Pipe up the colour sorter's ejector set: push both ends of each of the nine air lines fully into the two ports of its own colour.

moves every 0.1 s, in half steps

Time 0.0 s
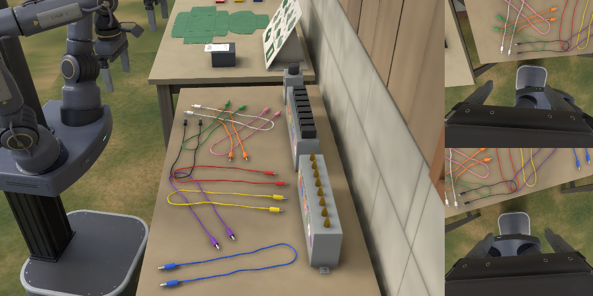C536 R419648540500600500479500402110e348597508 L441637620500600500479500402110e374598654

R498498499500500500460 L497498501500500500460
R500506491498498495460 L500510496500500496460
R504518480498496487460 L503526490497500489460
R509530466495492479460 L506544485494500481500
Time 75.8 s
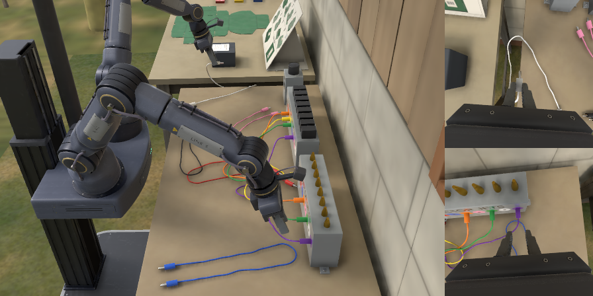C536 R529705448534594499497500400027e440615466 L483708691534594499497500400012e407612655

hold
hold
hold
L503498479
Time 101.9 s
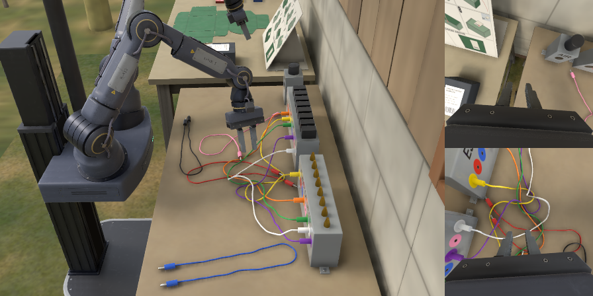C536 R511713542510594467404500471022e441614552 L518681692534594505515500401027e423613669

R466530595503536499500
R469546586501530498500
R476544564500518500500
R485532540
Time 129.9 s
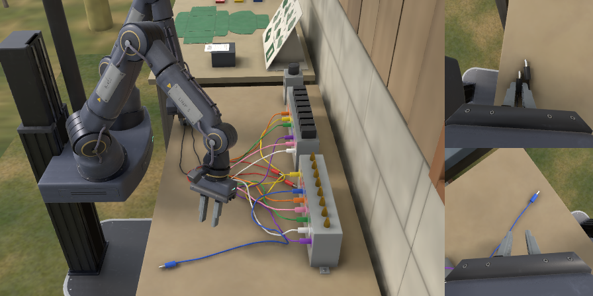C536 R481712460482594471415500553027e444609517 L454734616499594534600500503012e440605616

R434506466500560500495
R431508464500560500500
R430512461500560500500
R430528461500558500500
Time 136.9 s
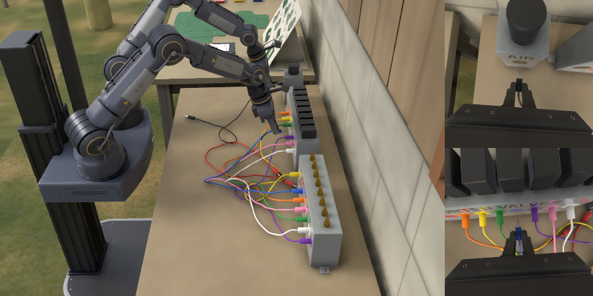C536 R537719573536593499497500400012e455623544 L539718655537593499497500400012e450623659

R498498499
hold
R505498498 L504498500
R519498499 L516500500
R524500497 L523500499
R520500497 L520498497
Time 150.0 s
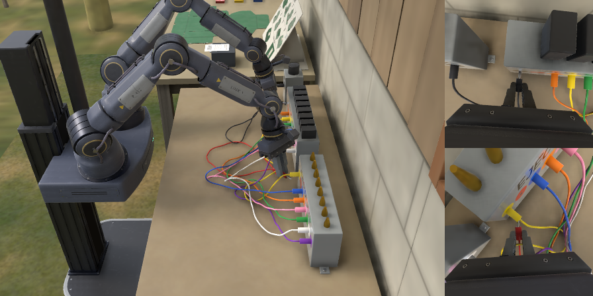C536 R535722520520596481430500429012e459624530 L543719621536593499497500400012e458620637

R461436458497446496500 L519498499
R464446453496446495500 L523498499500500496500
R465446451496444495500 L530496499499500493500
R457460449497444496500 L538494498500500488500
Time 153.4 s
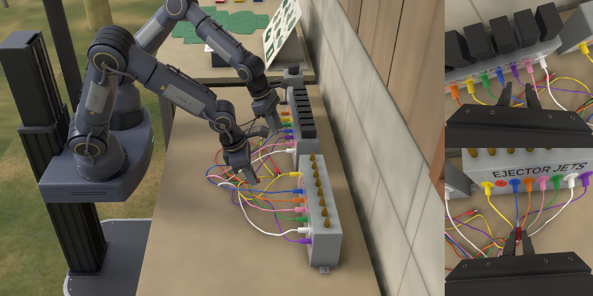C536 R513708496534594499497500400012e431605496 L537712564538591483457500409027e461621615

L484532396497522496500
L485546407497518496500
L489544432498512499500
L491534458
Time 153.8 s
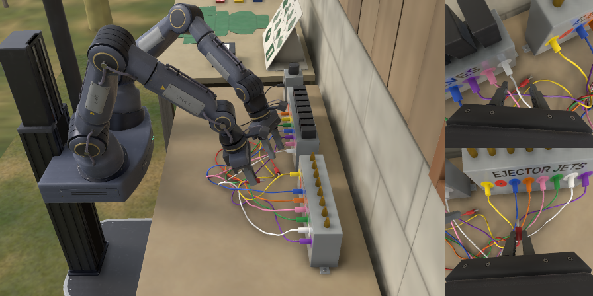C536 R513708496534594499497500400012e431605496 L534720542536590476444501417046e464628604

L495520479
L497504496
hold
hold
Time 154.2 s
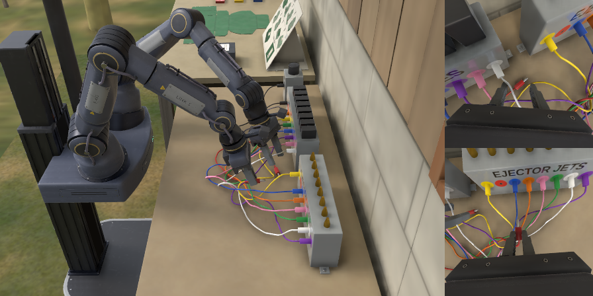C536 R513708496534594499497500400012e431605496 L534723539536590476444500417046e465630601

L499478502500500500474
L499460502500502500500
L498452499502510501500
L498460499506522501500
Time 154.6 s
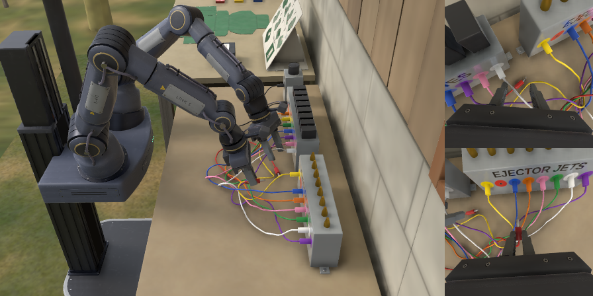C536 R513708496534594499497500400012e431605496 L534718539535591475442500419046e464628603

L502472496511538501500
L501482494515550502500
L499490493520558502497
L499492490518560501500
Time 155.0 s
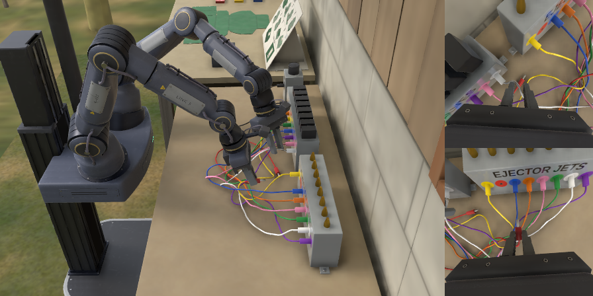C536 R513708496534594499497500400012e431605496 L535714539525594477419507441019e468633606

L499496490514556499500
L497500489511546497500
L493514492506528497500
L494532494
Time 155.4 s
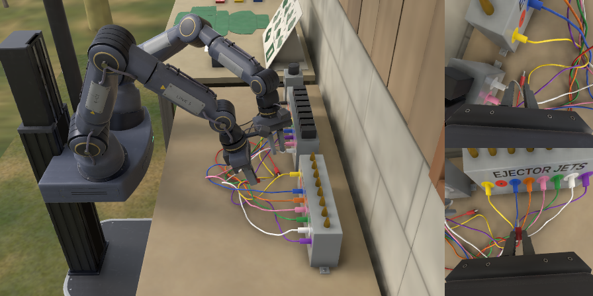C536 R513708496534594499497500400012e430605496 L535715539518596479406511469018e471638605

L493552496
L494566499
L494564499
L489558494
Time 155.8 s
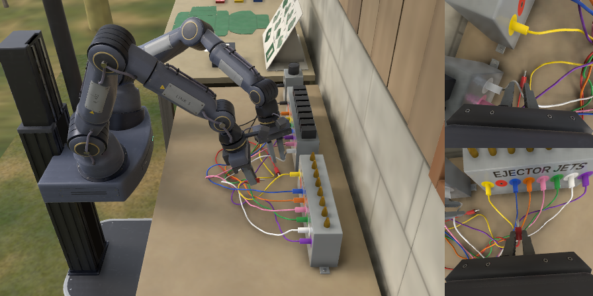C536 R513708496534594499497500400012e431605496 L536725540521596479406514470019e472640605

L487562491
L485566490501504507490
L483562489500506509490
L482558488500506512490e517542498
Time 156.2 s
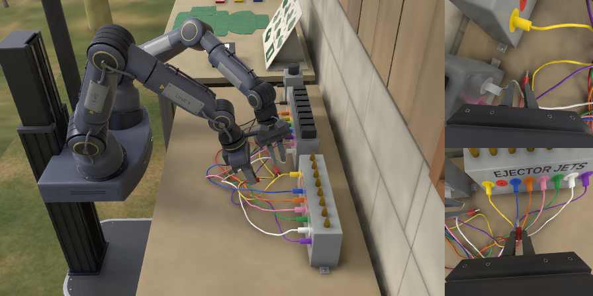C536 R513708496534594499497500400012e431605496 L536727541524595479406517469019e472641605

L501502498502500501500e501502498
L501502498501500503491e498500495
L494514490499502506495e506512494
R497496501 L496512498499502506495
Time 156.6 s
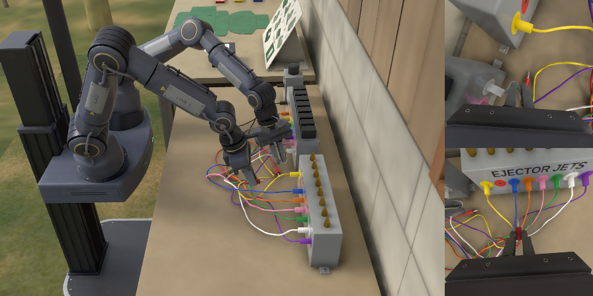C536 R513709495534594499497500400012e431605496 L537726540526594479407519469009e472640604

L492508498500502504495
hold
hold
L495510497499500502510
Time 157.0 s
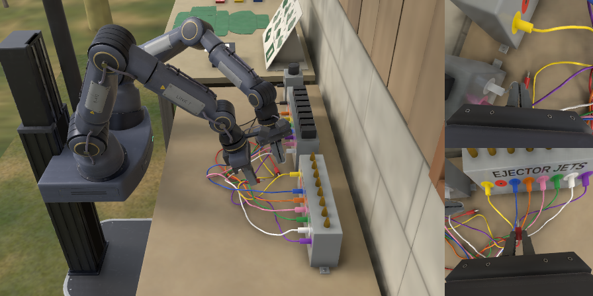C536 R513708496534594499497500400012e431605496 L537726541525595479407518469003e472640605

L495510497
hold
hold
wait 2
L494494499
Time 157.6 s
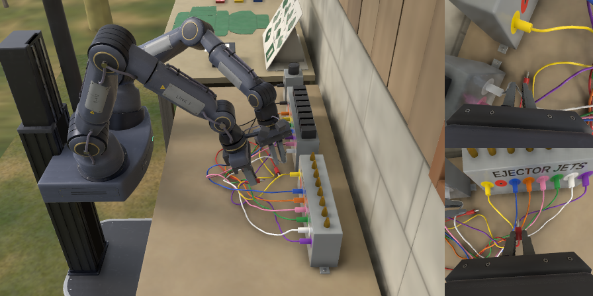C536 R513708496534594499497500400012e431605496 L537727540525595479407517469013e472640605

L488478500
L487450495502502501507
L489420487503502499500
L494418474504500497500
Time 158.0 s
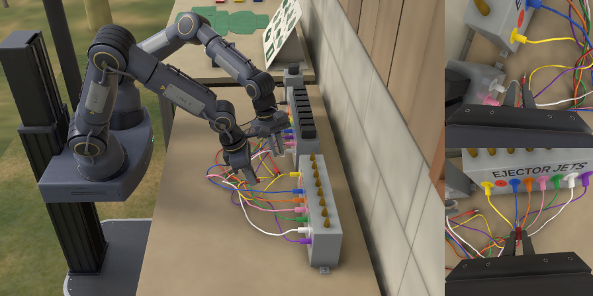C536 R513708496534594499497500400012e431605496 L535717539524595479406517470013e470635604

L501440462
L503470465501500498500
L501490482
hold
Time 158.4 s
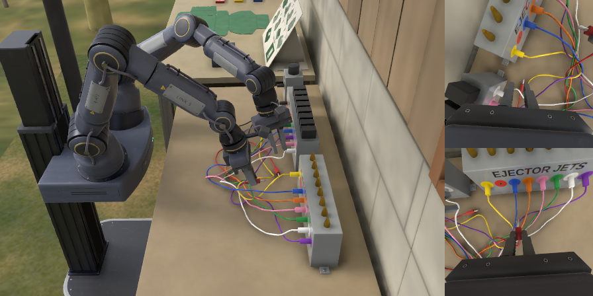C536 R513708496534594499497500400012e431605496 L535709532525595481407519470020e468635599

hold
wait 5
L500498504
hold
hold
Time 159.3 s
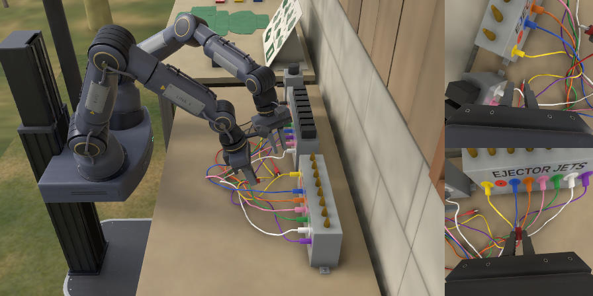C536 R513708496534594499497500400012e431605496 L536709533525595480407519470020e468635599

hold
L497518501501504498500
L497544501502506496500
L497574501502506496500
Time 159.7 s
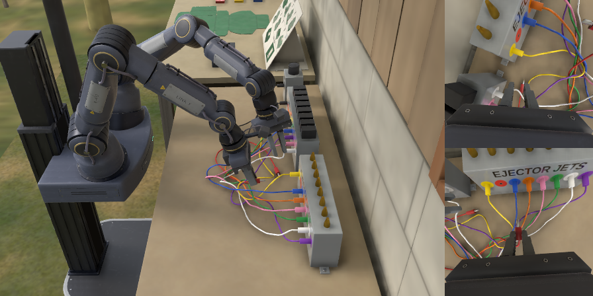C536 R513708496534594499497500400012e431605496 L536712532526595480406520472020e469636599

L497588501
L496576503
L496546503
L496520503
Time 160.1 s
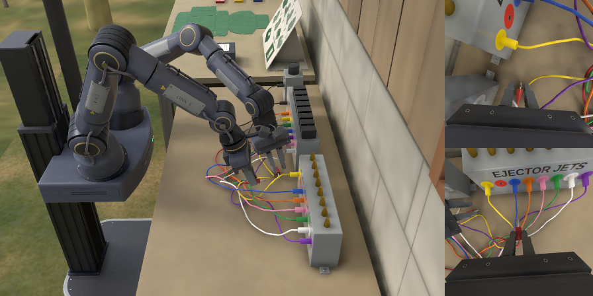C536 R513708496534594499497500400012e431605496 L535728532527594481406521473020e471642597

L497506501
hold
hold
L498498512
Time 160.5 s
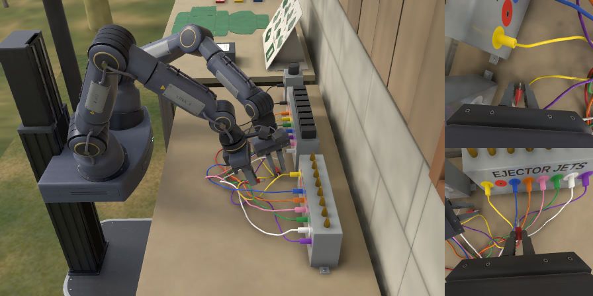C536 R513708496534594499497500400012e431605496 L535729532527594481406521473020e471642597

L495500525
L496502532
L495504534
L495510525
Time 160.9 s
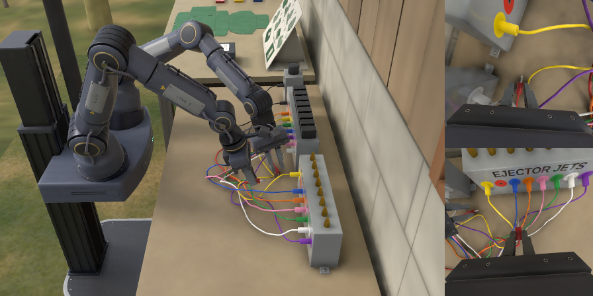C536 R513708496534594499497500400012e431605496 L535730537527594480406521474020e471640601

L497514514
L495516504500502500500
L496512503
L499506502
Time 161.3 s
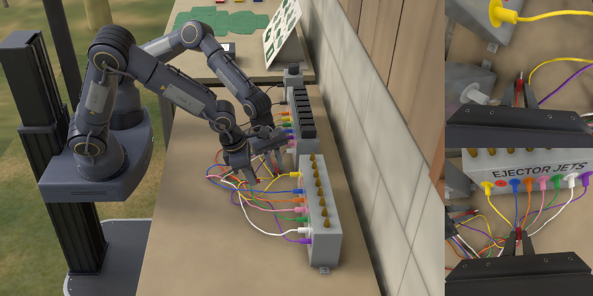C536 R513708496534594499497500400012e431605496 L534733539527594480406521474020e472641602

hold
hold
L497500501500500500480
hold
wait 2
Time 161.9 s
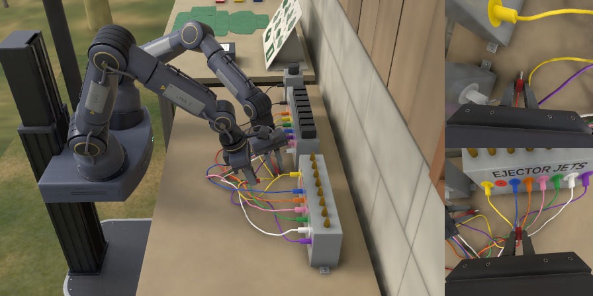C536 R513708496534594499497500400012e431605496 L534734539527594480406521474020e472641602

L498498504
hold
L499498502
hold
hold
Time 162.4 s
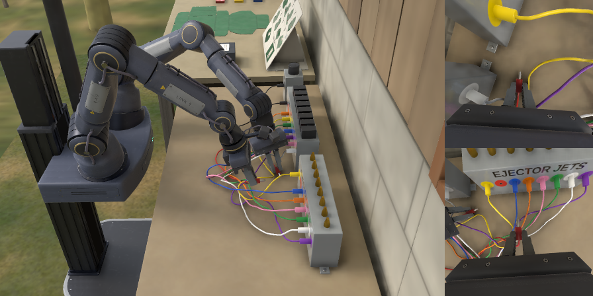C536 R513708496534594499497500400012e431605496 L534734539526594480406521474012e472641602

hold
R515498510
R534498521499500502500
R558502536499500506500
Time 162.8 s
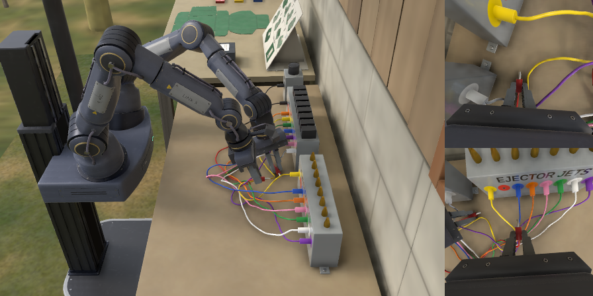C536 R518708499533594499497500400012e434606497 L534734539527594480406521474012e472641602

R574506543501500507500
R576530537501500507500
R564550524501500507500
R544550511
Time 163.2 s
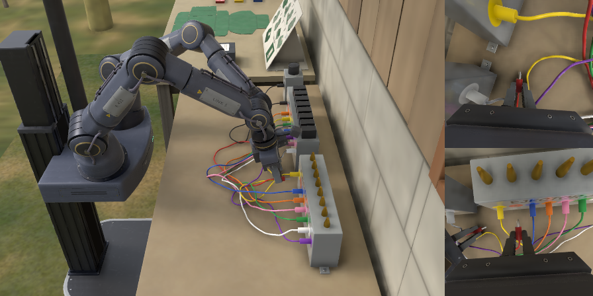C536 R533716505527596499497500400012e449615502 L535734539526594480406521474012e472641602

R523532504
R506514501
hold
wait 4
R498496504
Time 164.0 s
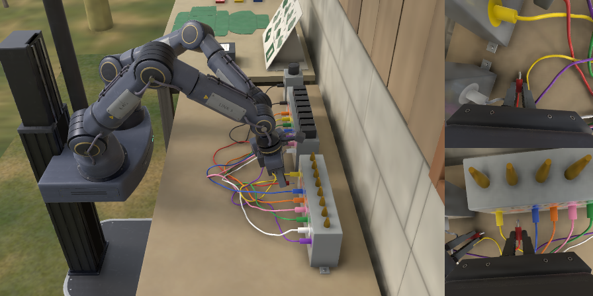C536 R535719505528596499497500400012e453619503 L534734539526594480406521474012e472641602

hold
hold
hold
R511498501
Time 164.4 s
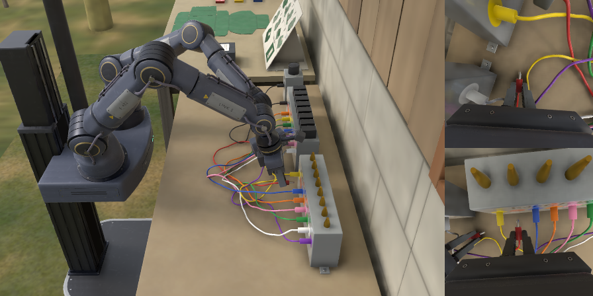C536 R535719505528596499497500400012e453618503 L534734539526594480406521474012e472641602

R522498501
R523498499
R516498500
R515498502
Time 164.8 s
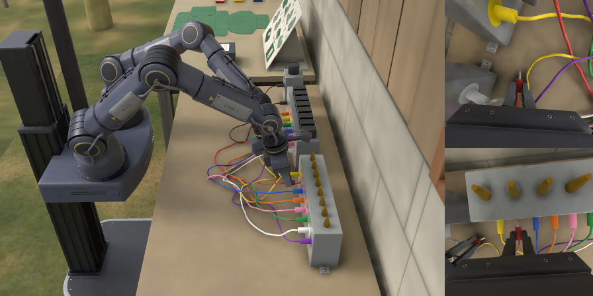C536 R539719505527596499497500400012e456621503 L535734539526594480406521474012e472641602

R520498502
R527496501500500496500
R530496500499500493500
R534494500500500488500
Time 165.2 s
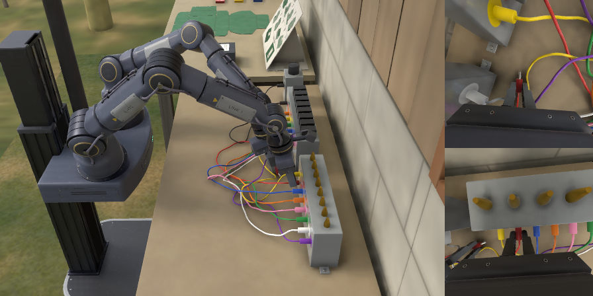C536 R543719505527596499497500400012e458624504 L534734539527594480406521475012e472641602

R543492501499500486500
R537492500
R537492500
hold
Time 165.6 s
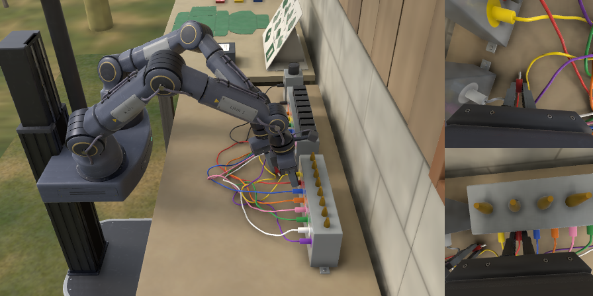C536 R544719505527596499497499400012e459625504 L534733539527594480406521475012e472642602

R532492499
R513496501500500491500
R496498503501500498500
R494498503
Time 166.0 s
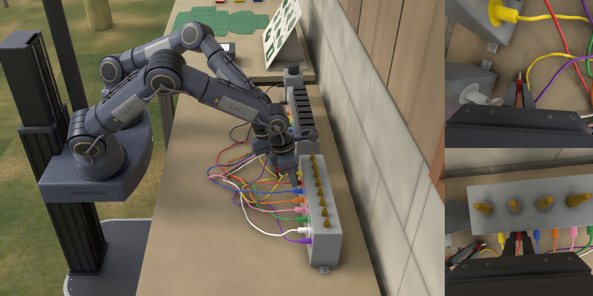C536 R544719505527596499497500400012e459624504 L535734539526594480406521474012e472642602

R494498503
hold
hold
R498498504500500500515
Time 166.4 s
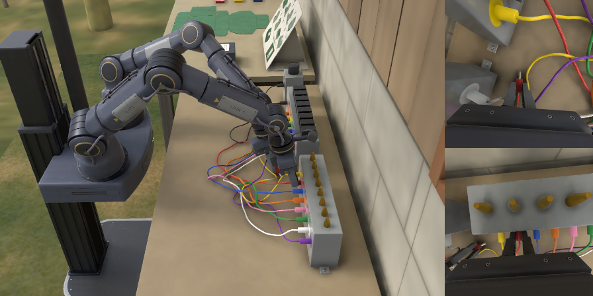C536 R544719505528596499497500400012e458624504 L535734539527594480406521474012e472641602

R503498504
hold
hold
hold
R497496501
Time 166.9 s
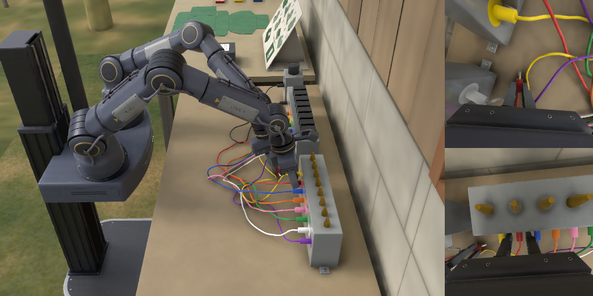C536 R544719505528596499497500400027e459624504 L534734539526594480406521474012e472641602

R493482501
R488464498
R477442483
R465430465499500497500 L498496499
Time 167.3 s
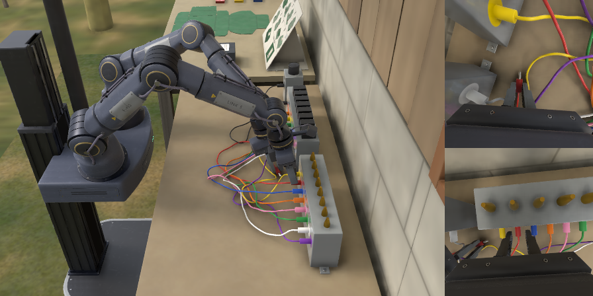C536 R543714504528596499497500400027e455620503 L534734539526594480406521474012e472641602

R456446439500500496500 L498486487
R453468419499500493500 L497470473
R452482405499500493500 L492440466
R455484411499500493500 L489412471498496499500
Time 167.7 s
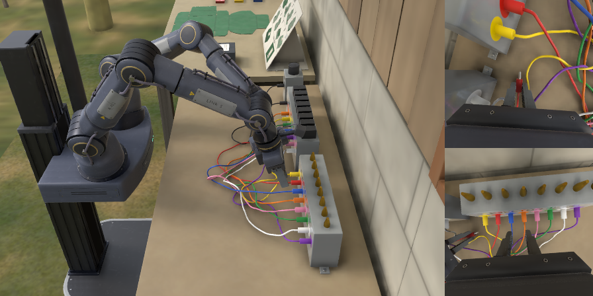C536 R534704490532595499497500400027e443613494 L534730535526594480406521474012e471640599

R462486431 L482396488499480502500
R474490456 L472398505499460506500e466448500
R487496479 L470410522495448509500e465448506
L474424536495442509500e465450510
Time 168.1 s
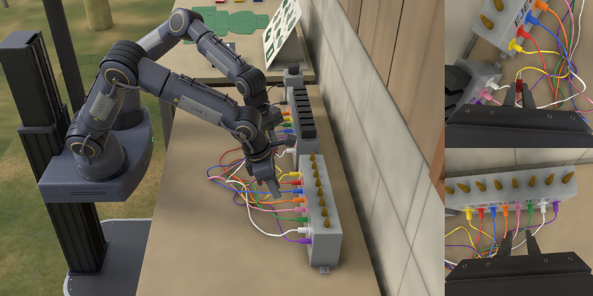C536 R527702477534594499497500400027e438611489 L529707534528595485414517452012e463628599

L483452557495442509500
L490474572493442508500
L497490585492442507500
L499494589492442507500
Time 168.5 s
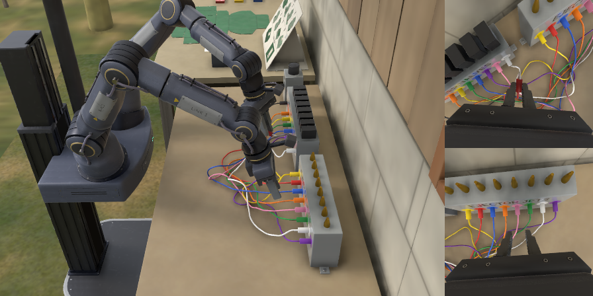C536 R527703477534594499497500400027e438611489 L527700548527596492441510420012e458620605

L499496593493440505500
L499498593491442504500
L504502600492442502500
L508508605492448502500
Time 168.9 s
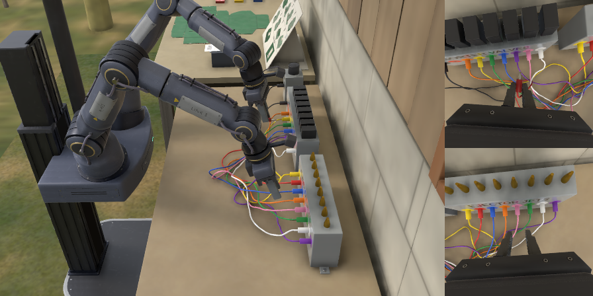C536 R527703477534594499497500400027e438611489 L528700567527596497480503402012e454614613

L510512606495464502500
L512512607497482501500
L512512607
L511512609
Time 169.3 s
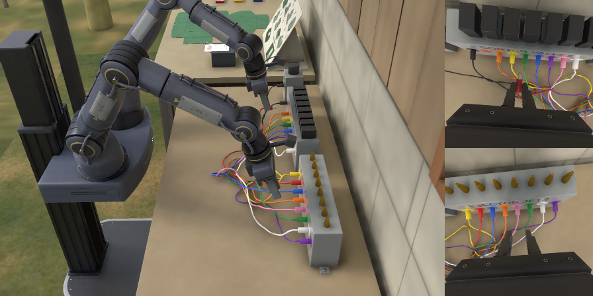C536 R527703477534594499497500400027e438611489 L530703589526597499497500400012e452612623

L512512607
L513518601
L523542574
L531566542
